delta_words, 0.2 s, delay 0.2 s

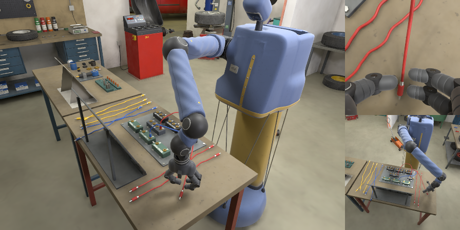R 55 785 733, 7 97 21, 97 -2 -25, 15, tips 0 -20 158, 15 19 160, -15 18 160. Base. Camera 830, 1 51 86, 100 -1 0

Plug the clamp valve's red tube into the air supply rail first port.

R right 1 down 34 away 2 tipaway 2 cw 3 open 1t500499500i500500500m500500500 B500500500
